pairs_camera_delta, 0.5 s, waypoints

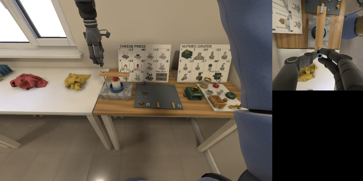R -217 -181 605, 0 75 67, -6 67 -74, 4, tips 0 -12 176, 15 16 178, -15 12 178. Base. Head -6 42. Camera 1349, 0 -74 -68

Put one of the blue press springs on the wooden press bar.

position x=+0 y=+6 z=+6 rotation rx=+0.7 ry=-0.2 rz=+0.3 grip=-4 thumb thumb_x=+0 thumb_y=+3 thumb_z=-1 index index_x=+0 index_y=-5 index_z=-2 middle middle_x=+0 middle_y=+0 middle_z=-1 | base forward=+0 left=+1 turn_left=+0.0
